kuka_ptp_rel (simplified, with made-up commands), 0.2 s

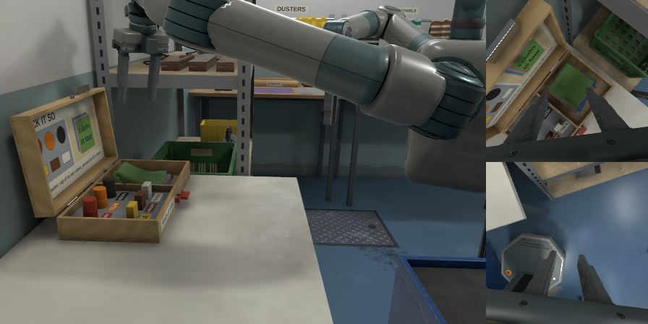R joints 123 55 -108 140 -71 82 -100, 395 -246 158, 0 0 -100, 0 -100 0, 40. L joints 110 27 -96 68 98 -88 23, 778 200 256, 23 -4 -97, -29 -95 -3, 72. Torso joints 600. Base. Camera 47 1009 426, 44 -84 -31, -88 -47 1

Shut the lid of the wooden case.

L: PTP_REL {A1 1.09, A2 -0.78, A3 -0.26, A4 -2.07, A5 -1.13, A6 0.06, A7 6.01}
L: GRIP(75.7)
